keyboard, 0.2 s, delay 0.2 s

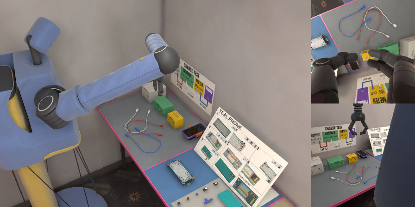R 18 1114 1549, 0 100 0, -17 0 99, 24, tips 0 -24 159, 15 22 160, -15 22 160. Camera 1447, 0 62 79, 100 0 0

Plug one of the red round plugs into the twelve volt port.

> d5 f36 w10 e3
